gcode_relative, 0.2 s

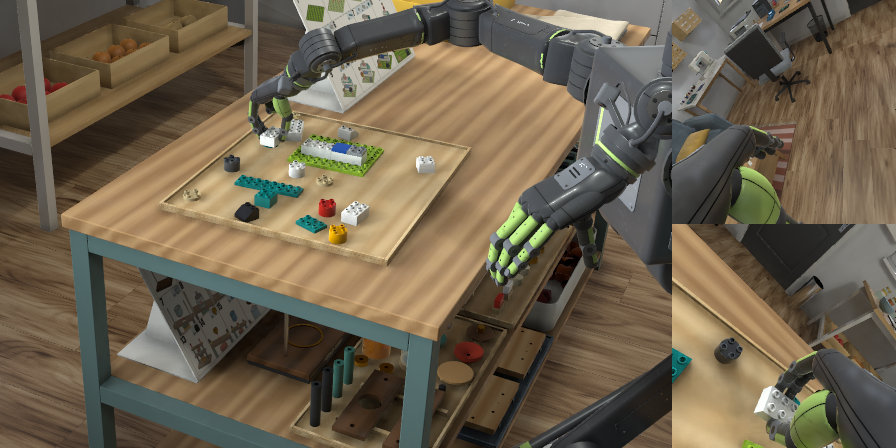R 547 -545 60, -8 -11 -99, 79 -61 0, 26, tips 15 26 124, 24 66 125, 6 67 125, -10 42 57, -22 41 51. L 357 354 293, 0 0 -100, -100 0 0, 96, tips 15 12 123, 21 -106 124, 4 -106 125, -13 -107 122, -28 -104 102. Base. Camera 817 1325 912, -19 -85 -49, -98 19 4

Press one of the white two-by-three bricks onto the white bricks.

T1 G91 G1 X-7.1 Y0.2 Z1.7 A-0.1 B-0.1 C-7.5 S10.9
T1 M100 (ring) -0.8 1.4 -1.1
